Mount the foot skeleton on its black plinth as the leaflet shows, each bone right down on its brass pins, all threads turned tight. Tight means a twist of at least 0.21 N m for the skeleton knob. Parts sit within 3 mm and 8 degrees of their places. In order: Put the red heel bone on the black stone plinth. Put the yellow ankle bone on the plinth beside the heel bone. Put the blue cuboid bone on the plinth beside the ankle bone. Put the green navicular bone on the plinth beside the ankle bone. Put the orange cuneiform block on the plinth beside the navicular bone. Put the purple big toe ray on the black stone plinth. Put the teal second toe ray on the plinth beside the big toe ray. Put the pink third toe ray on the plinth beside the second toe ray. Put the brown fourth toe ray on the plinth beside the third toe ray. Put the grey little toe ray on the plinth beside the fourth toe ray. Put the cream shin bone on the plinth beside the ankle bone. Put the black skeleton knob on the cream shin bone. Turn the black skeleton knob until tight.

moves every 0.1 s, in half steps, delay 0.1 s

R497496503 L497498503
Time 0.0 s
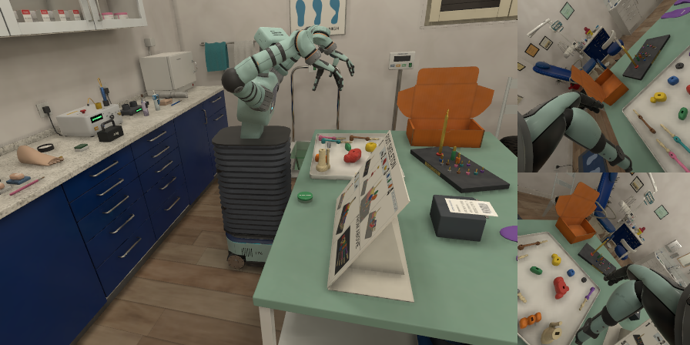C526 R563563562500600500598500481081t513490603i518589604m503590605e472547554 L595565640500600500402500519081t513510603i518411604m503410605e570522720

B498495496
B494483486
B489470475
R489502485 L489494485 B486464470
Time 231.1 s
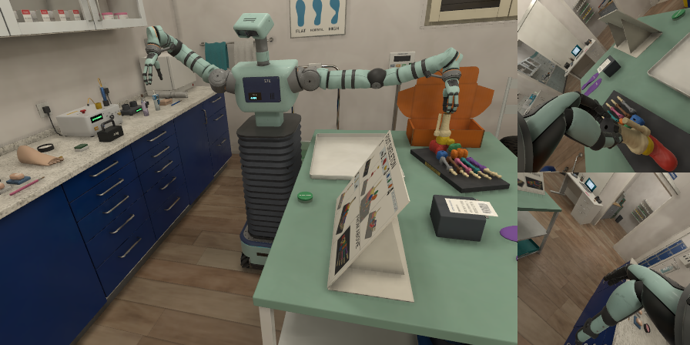C526 R383549607500600500473500404081t513490603i518589604m503590605e388523701 L683593558500600499514501599028t517482605i519443606m503440606e631568620

Lt496504499i499493500
Lt497502499i499495500
Lt498500500
Lt499499500
hold
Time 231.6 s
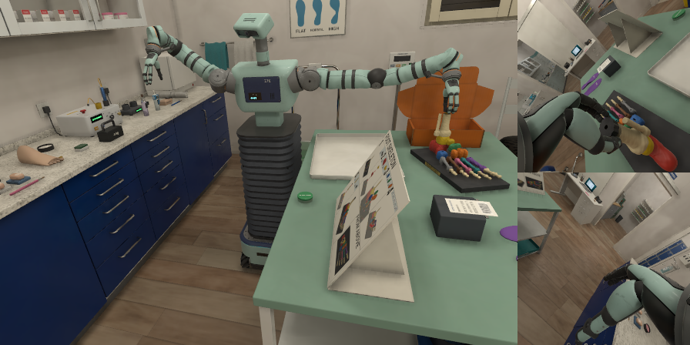C526 R383549607500600500473500404081t513490603i518589604m503590605e388523701 L683593558500600499514501599037t513486604i518436605m503436605e631568620

L498496502500490500500
L498496502500462500500
L500496502500434500500
L500496502500414500500
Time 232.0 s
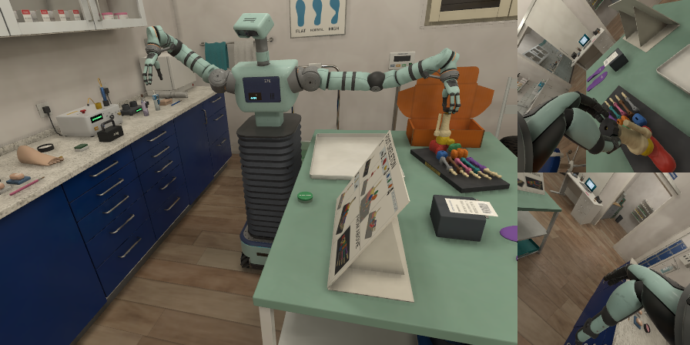C526 R383548607500600500473500404081t513490603i518589604m503590605e388523701 L683593558501600500486500599037t513485604i518436605m503436605e633575628

L498496502498406502500
L498496500498402502500
L498494500498400502500e503486505
L498494500498400500500
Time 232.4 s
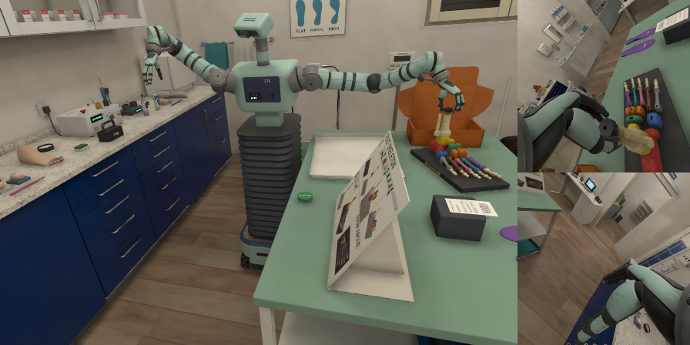C526 R383548607500600500473500404081t513490603i518589604m503590605e388523701 L683593558500600500429500571037t513485604i518436605m503436605e635577634

L500496498498402500500
L500496498498402502500
L500496500500406502500
L502494502500418500500
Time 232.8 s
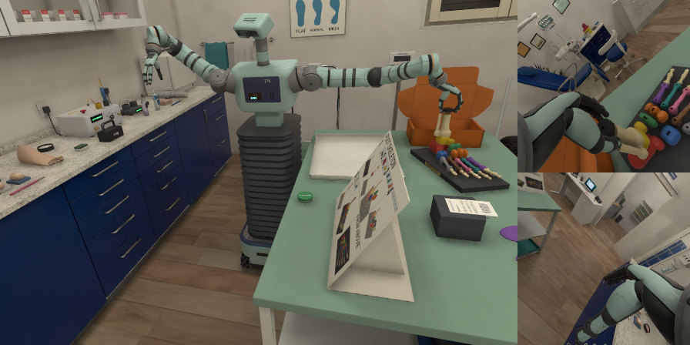C526 R383549607500600500473500404081t513490603i518589604m503590605e388523701 L683593557499600500400499495037t513485604i518436605m503436605e633565624

L503492505498426500500
L503494507498430500500t500495500i500505500m500505500
L503494507500432500500
L500496502500446500500t500495500i500505500m500505500
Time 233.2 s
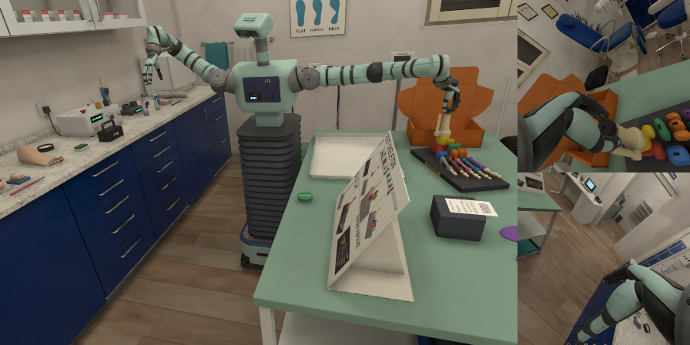C526 R383548607500600500473500404081t513490603i518589604m503590605e388523701 L684593558500600499414499448032t513483604i518439605m503438605e628561613

L496498499500472498500t500501500i500505500m500505500
Lt500501500i500505500m500505500
L498498502i500506500m500501500
L498498502500512500500t500497499i500502499m500501499
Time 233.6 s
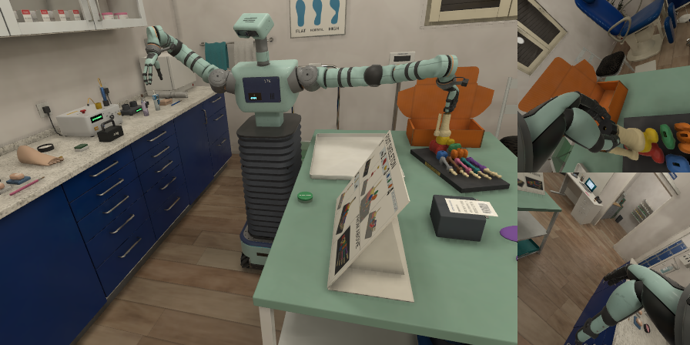C526 R383548607500600500473500404081t513490603i518589604m503590605e388523701 L684592558500600499426500433027t513483605i518444606m503441606e623562602

L498498500500536500500t501491498i499505498m500503498
L496498499500558500500t501488498i499506498m500504499
L494498501500566500500i499506498m500504499e536484584
L492498500500566502500t500488498i500508498e529506568
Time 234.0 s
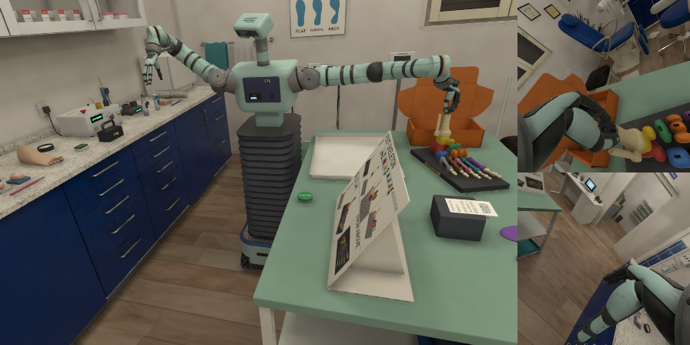C526 R383549607500600500473500404081t513490603i518589604m503590605e388523701 L684593557501600500409501459023t514479604i518445605m503442605e628560613

L494498501500566502500t499488497i500510497m501506498e523534561
L495498503500578502500t498490497
L497496503500592500500
L499496504498598500500
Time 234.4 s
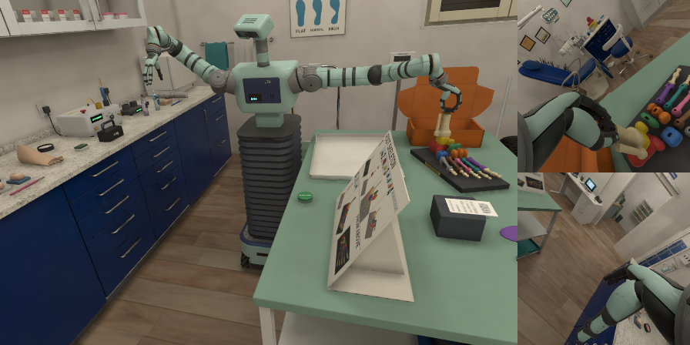C526 R383549607500600500473500404081t513490603i518589604m503590605e388523701 L683593557500600500403500523022t513478604i518446605m504441605e634569630

L499496506498600500500
L500496508500600498500t499488497i499505498
L502496509500600498500
L503496507498600500500
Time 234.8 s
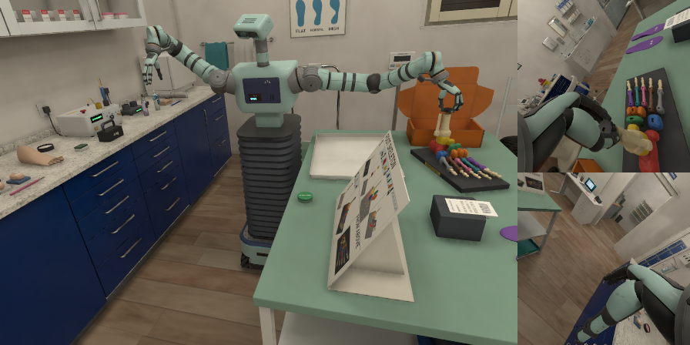C526 R383549607500600500473500404081t513490603i518589604m503590605e388523701 L682593557500600500438500578022t515479604i518447604m504443605e635577634

L503496505498598500500
L505498505498588500500
L505498503500572500500t494487497m500503499
L505496503500542498500
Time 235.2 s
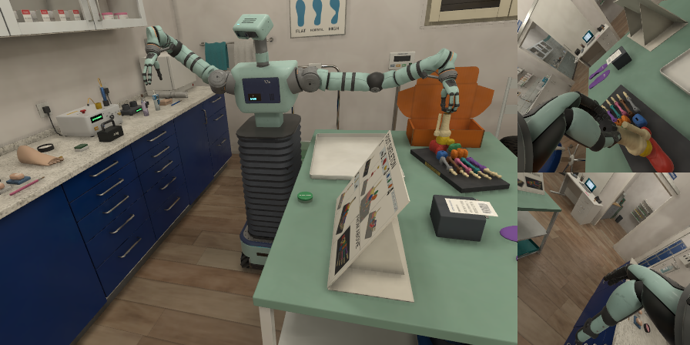C526 R382549607500600500473500404081t513490603i518589604m503590605e388523701 L682593558500600499502501600022t517479604i518447604m504443605e633574626

hold
Lt492487496
hold
L503500503
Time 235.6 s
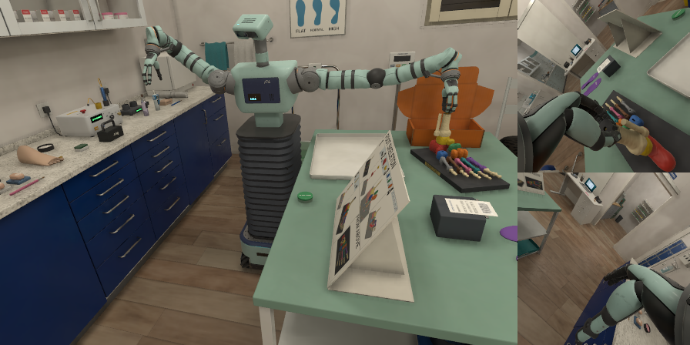C526 R382549607500600500473500404081t513490603i518589604m503590605e388523701 L682593558501600500514500599022t517479604i518446604m504443605e632569621

Lt490488496
hold
hold
Lt494490497i500506499
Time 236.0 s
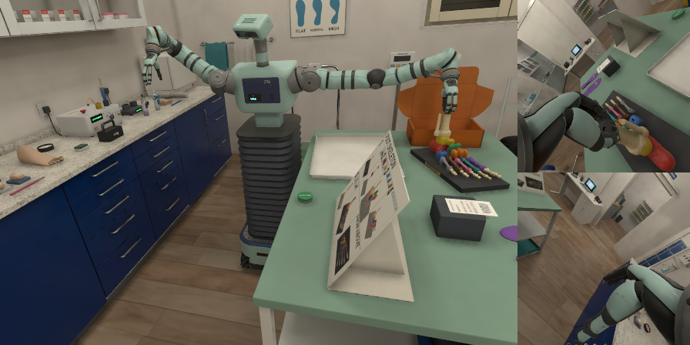C526 R382549607500600500473500404081t513490603i518589604m503590605e388523701 L682593558501600500514500599022t515479604i518446604m504442605e632570622

L506498499t497496499i500502500m500502500
Lt501500500i500499500m500499500
L506498499t500501500i499498500
L506498501t499501500i499498500m500498500
